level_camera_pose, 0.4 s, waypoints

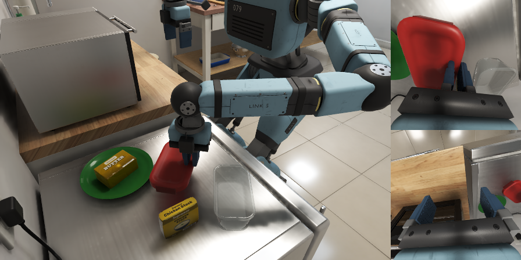R -66 260 842, 0 100 0, 52 0 -85, 94. L -23 449 474, 1 100 0, 98 -1 -22, 11. Camera 1376, -2 60 80, 100 3 0
R484565461500600500552500415094 L494612369501600500598499478011

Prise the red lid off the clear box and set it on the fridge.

L494618369501600500598499478000
